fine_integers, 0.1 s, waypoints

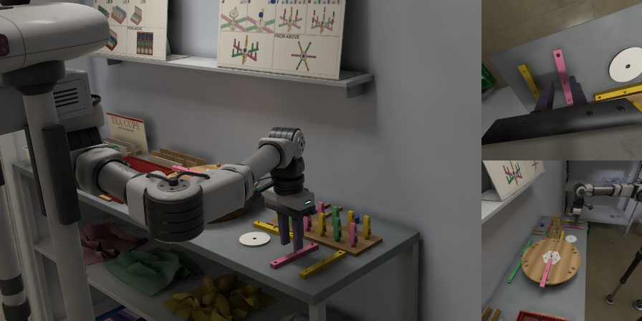R 565 -284 46, 1 0 -100, 9 100 0, 30. Base. Camera -351 -1126 642, 65 70 -31, 71 -70 -7
56474,-28440,4608,1341,31328,-64,2970,0,0,0

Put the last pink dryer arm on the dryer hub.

56529,-28127,3711,1435,31327,-90,2970,-23,-4,1
